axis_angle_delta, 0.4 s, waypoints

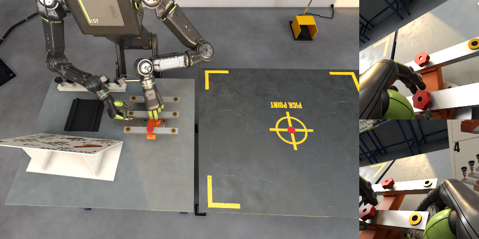R 431 107 81, 2 84 -54, 100 -2 -1, 14, tips 15 26 124, 15 64 125, 6 45 62, -10 43 56, -22 42 51. L 426 212 104, 0 -1 -100, -94 -35 0, 36, tips 15 -21 124, 24 -72 125, 6 -73 125, -10 -40 66, -22 -39 60. Base. Camera 897 385 965, -45 -4 -89, -5 100 -3

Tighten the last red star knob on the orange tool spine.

right position: 0.0 0.0 0.0; gripper: 0.0; thumb: 0.5 3.6 -1.5; index: 0.6 -3.0 -1.4; middle: 0.0 0.0 0.0; ring: 0.0 0.0 0.0; little: 0.1 -0.1 0.1
left position: 0.0 0.0 0.0; rotation: 0.11 0.04 -0.99 6.7; gripper: 2.5; thumb: 0.0 -0.6 0.0; index: 0.0 0.4 0.0; middle: 0.0 0.7 0.0; ring: 0.0 0.0 0.0; little: 0.0 0.0 0.0
base: 0.0 0.0 0.0
